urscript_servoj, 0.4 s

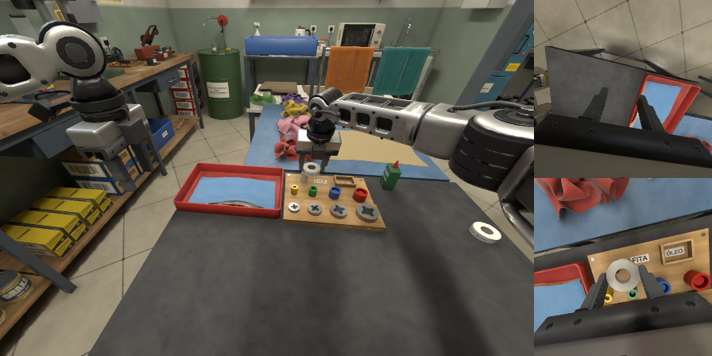R joints 91 17 -98 55 -94 75 45, 626 -137 77, 22 -2 -98, -10 -99 0, 53. L joints 103 54 -90 102 100 -99 -47, 437 253 193, 0 -1 -100, 99 -10 0, 50. Torso joints 374. Base. Head 0 39. Camera 126 0 438, 78 0 -63, 0 -100 0
servoj([1.5849, 0.2971, -1.7127, 0.9561, -1.6379, 1.3061, 0.7849]) # right
rq_move(132) # right
servoj([1.8044, 0.9501, -1.5652, 1.7790, 1.7510, -1.7299, -0.8288]) # left
rq_move(138) # left
set_torso([0.374])
set_base([0.000, 0.000, 0.0000])
set_head([0.0001, 0.6815])

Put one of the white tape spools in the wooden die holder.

servoj([1.5684, 0.2205, -1.7086, 0.8513, -1.6367, 1.2968, 0.7575]) # right
rq_move(143) # right
set_head([0.0019, 0.6814])
